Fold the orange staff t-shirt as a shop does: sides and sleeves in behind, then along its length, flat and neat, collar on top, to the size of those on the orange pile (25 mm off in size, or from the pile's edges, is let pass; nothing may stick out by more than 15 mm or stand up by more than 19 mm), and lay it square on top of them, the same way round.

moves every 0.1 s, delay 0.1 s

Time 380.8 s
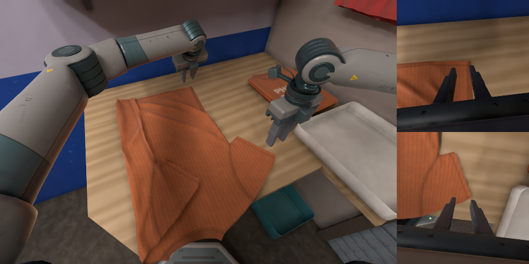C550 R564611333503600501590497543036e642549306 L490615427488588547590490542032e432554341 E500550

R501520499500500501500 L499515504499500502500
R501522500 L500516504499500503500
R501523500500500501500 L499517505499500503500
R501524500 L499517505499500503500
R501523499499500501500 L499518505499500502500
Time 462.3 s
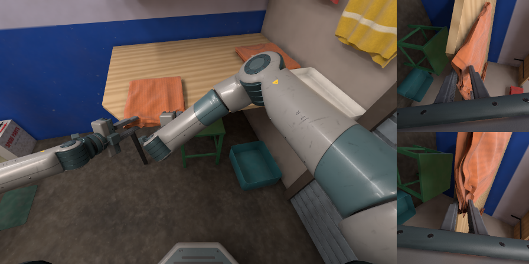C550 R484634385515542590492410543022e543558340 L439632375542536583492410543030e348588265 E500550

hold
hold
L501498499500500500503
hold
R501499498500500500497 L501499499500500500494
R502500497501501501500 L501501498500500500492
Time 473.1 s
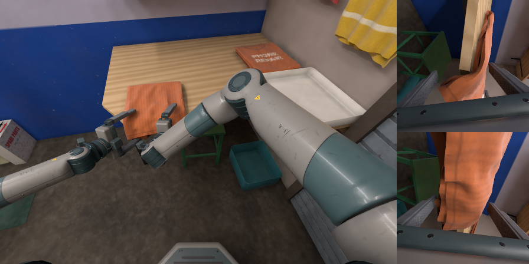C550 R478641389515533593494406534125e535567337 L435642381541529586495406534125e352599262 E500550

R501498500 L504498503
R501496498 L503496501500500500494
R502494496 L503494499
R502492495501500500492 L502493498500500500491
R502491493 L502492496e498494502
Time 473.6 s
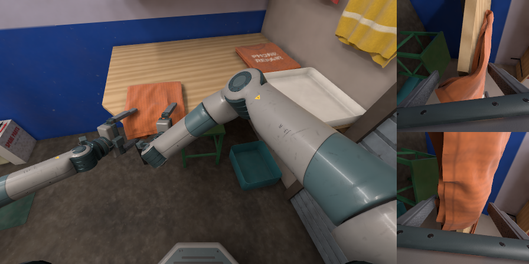C550 R478640389514533593495406534117e535566337 L436641382541529586494406534114e353599264 E500550

R502491491500500500490 L502492493501500500493e497494500
R503492489 L502492490e496494498
R504492489500500500491 L503492488500500500493e496495496
R503493488 L503492487500500500500e496496495
R503493489500500500493 L503492487500500500493
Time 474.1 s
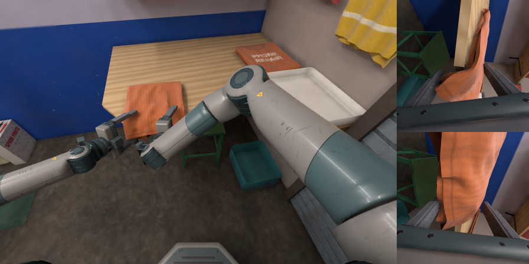C550 R479638386514533594495406534098e535565337 L437639380541528587494406534100e352597264 E500550

R502494490 L503493488
R503493491500500500493 L503492489500500500492
R502493492 L503492490
R502493492500500500493 L503492490500500500492
R502493494 L503493491
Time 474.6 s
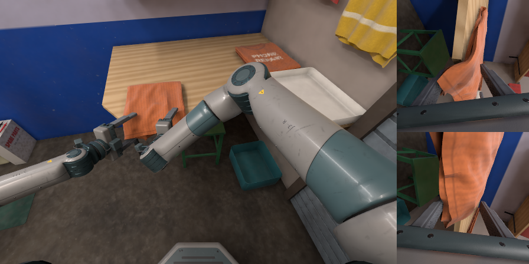C550 R479636383514533593494406534077e536563338 L438637376541529587494406534077e350595262 E500550

R502493495500500500493 L503493491500500500492
R502494496 L503493493
R501494496501500500493 L502493494500500500493
R501494497 L502492494
R501493497501500500490 L502492495500500500493
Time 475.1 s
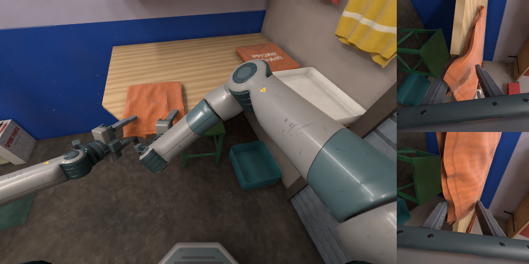C550 R480634381514533594494406534063e536562338 L438634373541529587494406534062e349594261 E500550

R501493497500500500493 L502492495
R502493497500500500496 L501492496501500500493
R501494498500500500494 L501493497
R501494499500500500492 L501493498500500500496
R501494499 L501493499
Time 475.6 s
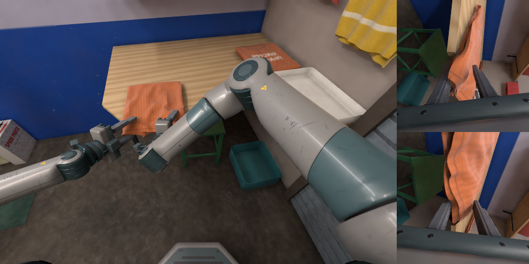C550 R480632380514532594494406533050e536561338 L439632372541528587494406533044e348592260 E500550

R501495499500500500497 L501494499
R501496500 L501496499
R501496500 L501497499
hold
L501498499501500500497
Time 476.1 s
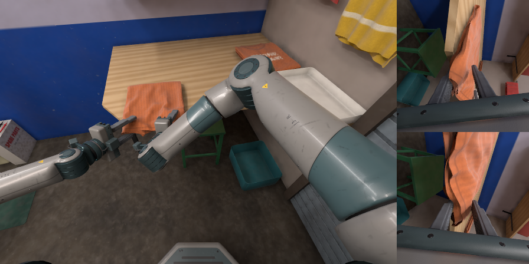C550 R480630381514532594494406533043e537560338 L439630372541529587494406534044e348591260 E500550

L501498499501500500497
hold
hold
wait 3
R500500499500501500504 L501500499500500501496
R501501499500501500512 L501501499499500500491
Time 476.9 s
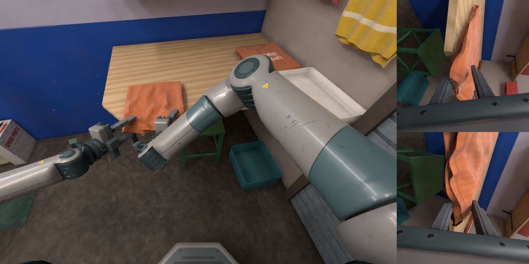C550 R480630381514532594494406533043e537559338 L439630372541528587494406533041e348592260 E500550

R501502498 L501502498
R502503498500500500509 L501502498500500500494
R502505498 L501503498
R502505498500500500508 L501502498500500500495
R502506498 L501502498
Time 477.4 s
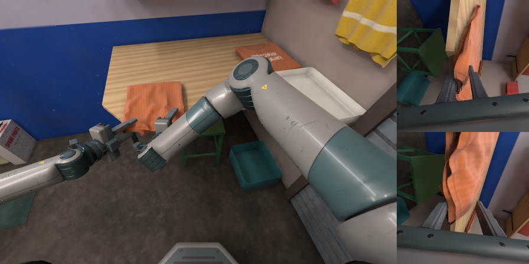C550 R480631380515533593494406534064e536560338 L439631371541529587494406534026e348592260 E500550

R502506498500500500508 L501502498500500500496
R503506497 L501503498
R503505497500500500509 L501502498500500501496
R504505498 L501502498
R504505498500500500508 L501502498500500500497
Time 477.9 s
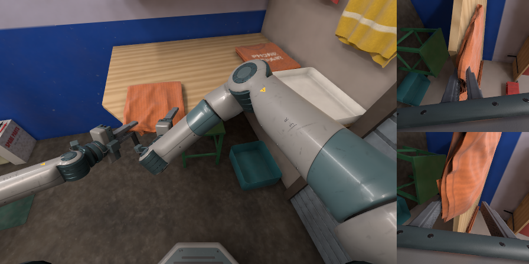C550 R480634380515533593494406534089e536562338 L439633371541529587494406534014e348593260 E500550

R504505498 L501502498
R504505498500500500508 L501502498500500500497
R504506498
R505506499500500500507 L501501498
R505507499
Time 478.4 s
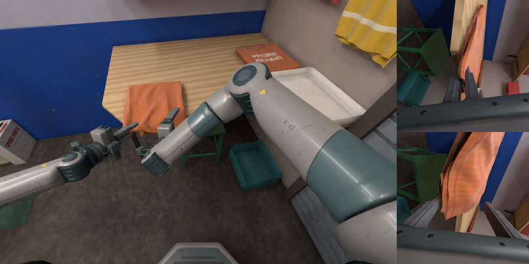C550 R482636379515533593494406534105e537564338 L439634371541529587494406534009e348593259 E500550

R505507500500500500507
R505508500 L501500499500500500496
R505508500500500500506
R505508500
R504507500
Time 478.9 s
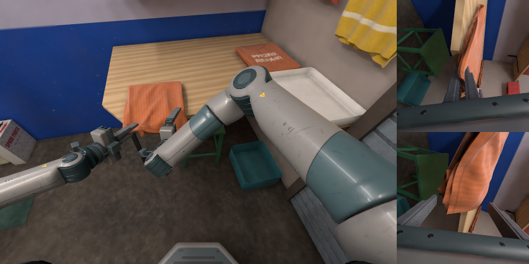C550 R483639380515533593494406534125e538566338 L439634371541529587494406534008e349594259 E500550

R504505500
R503504500
hold
hold
hold
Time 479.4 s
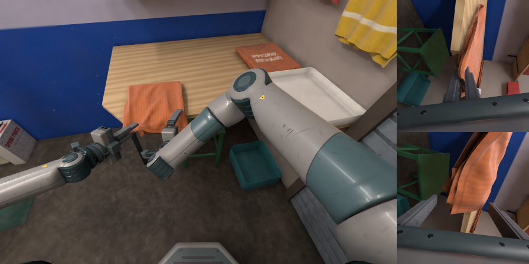C550 R484642380515533593494406534125e538567338 L439634371541528587494406534008e349594259 E500550

hold
R502499501502500501500
R502498502505500501503
R503499504508500502500
R503499505509500502500
R502500507509500502500 L500500498
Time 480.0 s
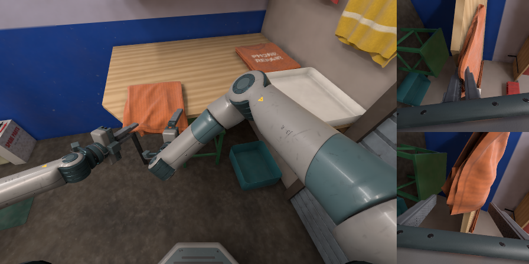C550 R485642381514528595495404529128e538569338 L439634371541528587494406534008e349594259 E500550

R502500509508500501500
R501500510507500501500e493505497
R501500510506499501500e491502497
R501501511505500501500e490501497
R500501512504500501500e493499498
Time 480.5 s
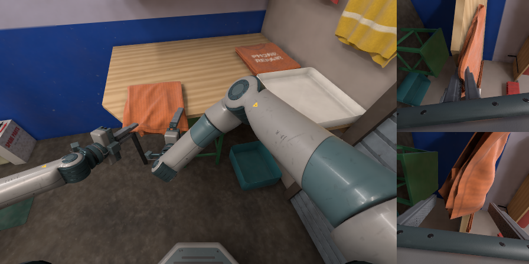C550 R485642385514519597497402520128e536572336 L439634370541528587494406534008e348594259 E500550

R500501513
R499501513
R499501514 L501500499
R498501514
R498501513
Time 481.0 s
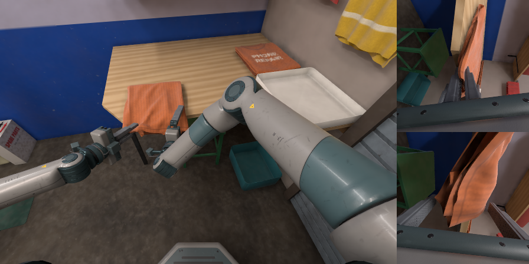C550 R485643390514516598497401517128e534572336 L439634370541528587494406534008e349594259 E500550

R498500512
R499500510
R499500507
hold
R500499502
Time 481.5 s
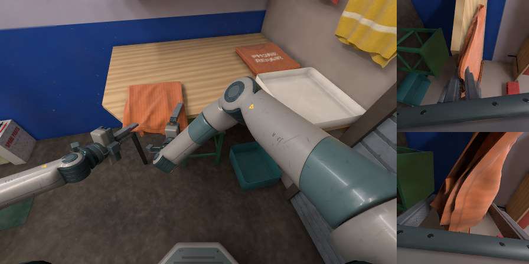C550 R484644394514516598497401517128e533572336 L439634370541528587494406534008e349594259 E500550

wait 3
R501499499
hold
R500499499
R498499499500499499500
R495499499
R493499498
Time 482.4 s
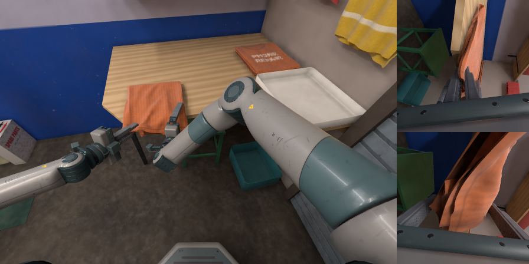C550 R483644395514516598497402517128e533572336 L439634370541528587494406534008e349594259 E500550

R491499498500500500500
R491499497
R490498496
R491497496
R494495494
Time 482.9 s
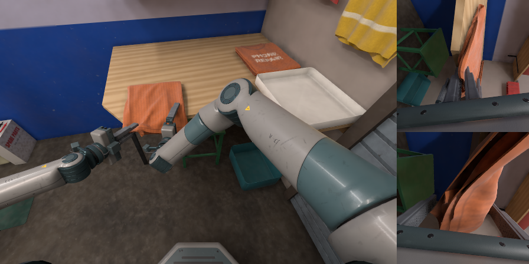C550 R480644394514516598497402517128e531572335 L439634370541528587494406534008e349594259 E500550

R498493493500500500497
R501493491
R503494490
R503495489
R503496489500500500494
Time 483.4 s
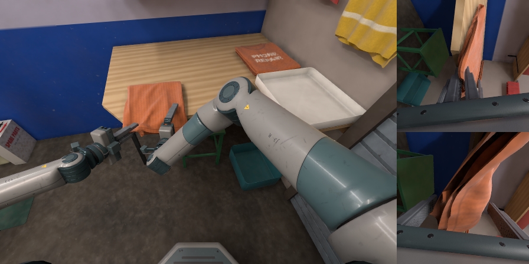C550 R479642391513517598496402517125e530571335 L439634370541528587494406534008e349594259 E500550

R503496489
R504496489500500500496
R504496490
R504495490501500500495
R503495490
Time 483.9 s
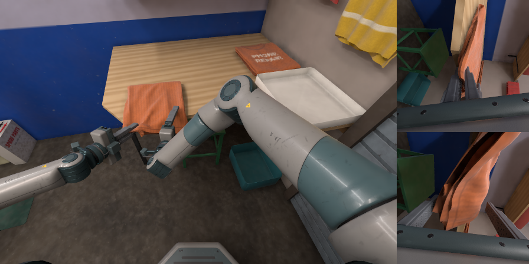C550 R480641387513517598496402517110e531570335 L439634370541528587494406534008e349594259 E500550

R503495490501500500496
R503495491
R502495491500500500494
R503494491
R503494491499501500495
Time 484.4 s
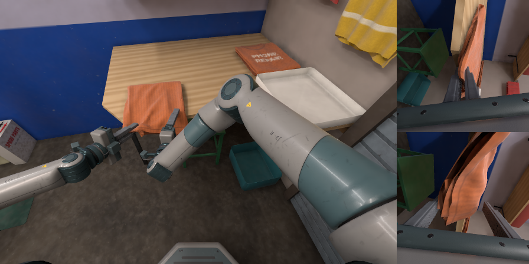C550 R481639384513516598496401517100e531570335 L439634370541528587494406534008e349594259 E500550

R503494492
R502494493499500500494
R502494493499500500500
R502494493499500500493
R502494494498500500500
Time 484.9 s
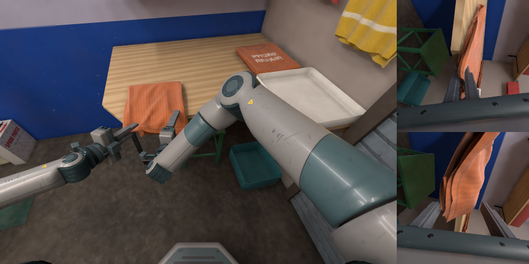C550 R481637381513518598496402518082e531568336 L439634370541528587494406534008e349594259 E500550

R502493495498500500494
R502493496498500500500
R502493496497500500493
R502493497497500499500
R501493497496500499494
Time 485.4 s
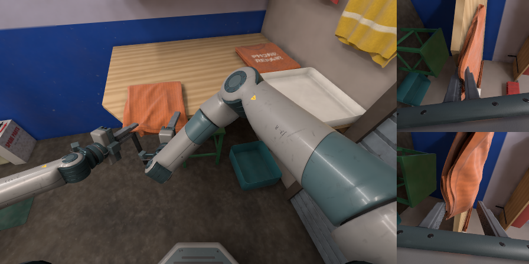C550 R482635380513520597496402521069e532566337 L439634370541528587494406534008e349594259 E500550

R501493497496500499500
R501493498496500499493
R501493498496500499500
R501493498496500499493
R501493499496500500500
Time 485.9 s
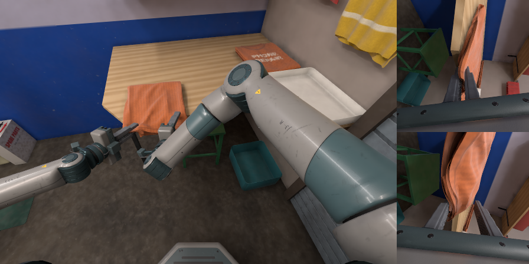C550 R482633379514526596495404526049e534562337 L439634370541528587494406534008e349594259 E500550

R501494499496500500495
R501494500496500500500
R501494500496500499500
hold
R501496500497501499500
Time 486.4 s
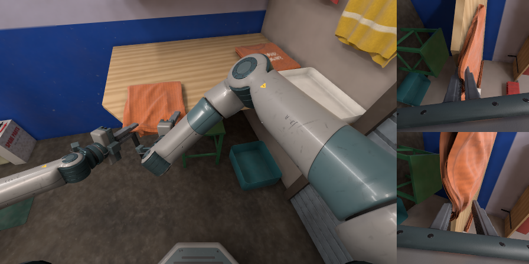C550 R482631379514531594494405532044e536559338 L439634370541528587494406534008e349594259 E500550

hold
R500498500499500500497
hold
hold
R501499499
hold
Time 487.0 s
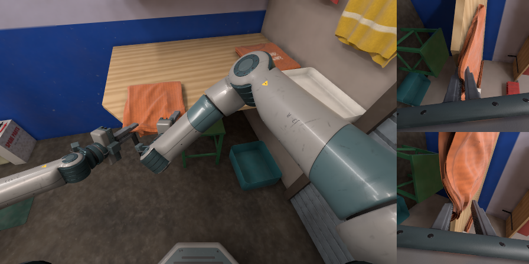C550 R482630379514532594493406534041e536557339 L439634370541528587494406534008e349594259 E500550

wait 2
R501500499500501501494
R501501498500501501488
R501502498
R501503497500500500495
R501503497
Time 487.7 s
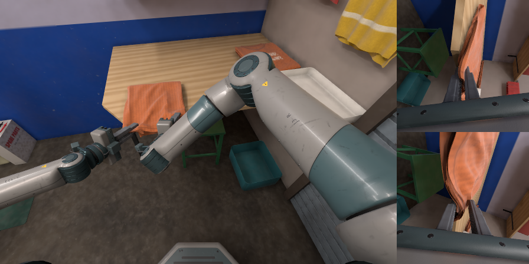C550 R482631379515533593494406534029e536558339 L439634370541528587494406534008e349594259 E500550

R501503497500500500493
R501503498
R501503498501500500497
R501503498
R501502498500500500497
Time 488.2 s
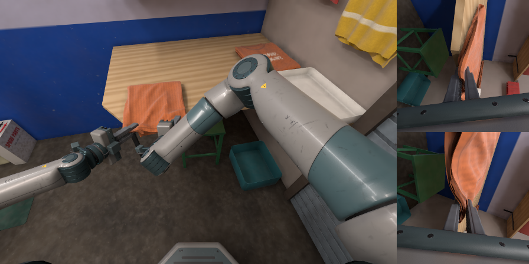C550 R482632378515533593494406534014e536559338 L439634370541528587494406534008e349594259 E500550

R501502498
R501501499500500500497
R501501499
R501501499
hold
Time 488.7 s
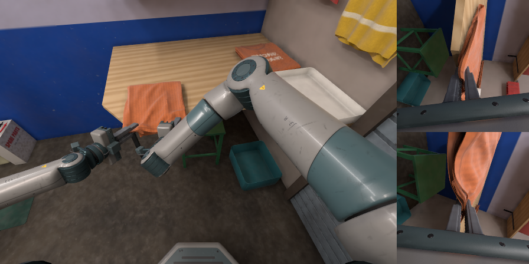C550 R482633378515532593494406533009e536560338 L439634370541528587494406534008e349594259 E500550

R501501498
hold
hold
hold
hold
hold
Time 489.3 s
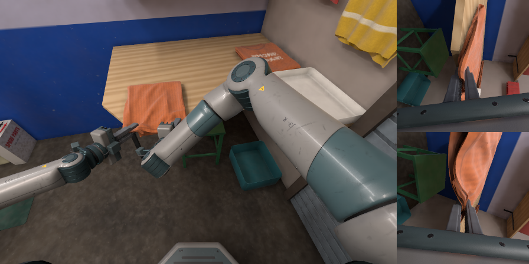C550 R482634378515532594494406533009e535561338 L439634370541528587494406534008e349594259 E500550

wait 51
R501499499500500500503
hold
R501499499500500500494
R501499500500500500494
R501499500500500500495
hold
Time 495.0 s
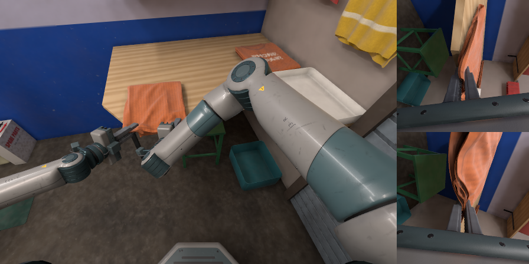C550 R482634378515532594494406533008e535561338 L439634370541528587494406534008e349594259 E500550

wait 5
R501497499499500500500 L501498499499500500500
R501494499498500500500 L501495499497500500500
R501490499496500500500 L501491499495500499500
R501487499494500500500 L500487499494500499500
R501483499492500499500 L500484499492500499500
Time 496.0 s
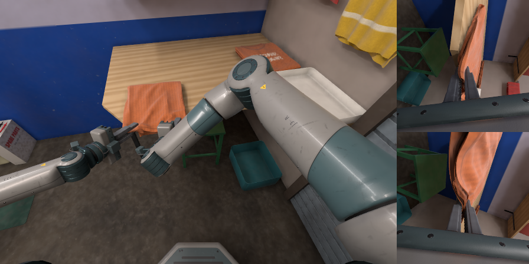C550 R482633378515534593494407535007e536559338 L439633370541530586494407535008e348592260 E500550

R500479499491500499500 L500480499491500499500
R501475500489500498500 L500475499489500498500
R501473500488500498500 L500472500488500498500
R501471501487500498500 L500471500487501498500
R501470501487500498500 L501471500487501498500
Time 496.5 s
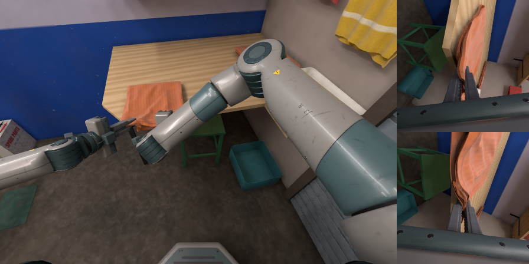C550 R482626378516545588492412546007e541550340 L439626371542539582491412546008e345582264 E500550

R501469502487500498500e514468501 L501470501487500498500
R500470502487500498500e513470500 L500470502487500498500
R501470503487500498500e512470499 L500469503486500498500
R500470504487500498500 L500470504486500498500
R500469505487499498500 L501469505487500498500
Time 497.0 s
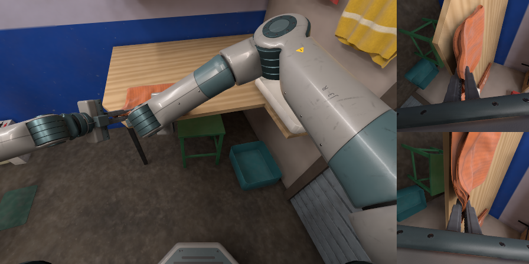C550 R482615379517559579490421561007e546539340 L438615372543551574489421561008e344571269 E500550

R500469506487500498500 L501470505487500498500
R501469506487500498500 L501469505487500498500
R500470506488500498500 L500469505487501498500
R500469506488500498500 L500469505488501498500
R500469506488500498500 L500469506488500498500e505483517
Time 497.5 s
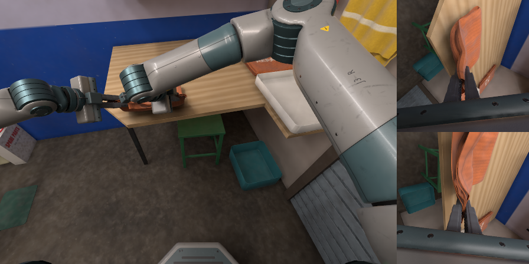C550 R482604381519571568487433573007e550529339 L438604374545562565487433573008e345563274 E500550

R500469507489500498500 L500469507488500497500e507483519
R500469508489499498500 L500468507488500498500
R500469508489500498500 L499468508488500498500
R500469509489500498500 L499468508489500498500
R499469509489500498500 L500468509489500498500
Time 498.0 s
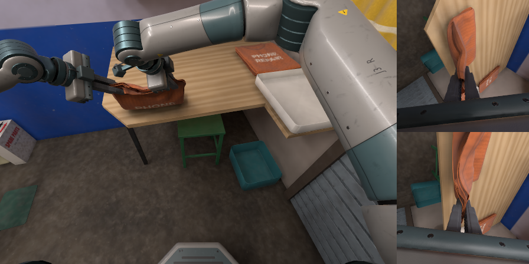C550 R481591385521580556485446583007e550522337 L437592377547571553485447583008e348555282 E500550

R499469509490500498500 L499468510490500498500
R499469510490500499500 L499469510490500499500
R499468510491500499500 L499468510491500499500
R499468510492500499500 L500467510491500499500
R499468510493500498500 L499468510492500499500
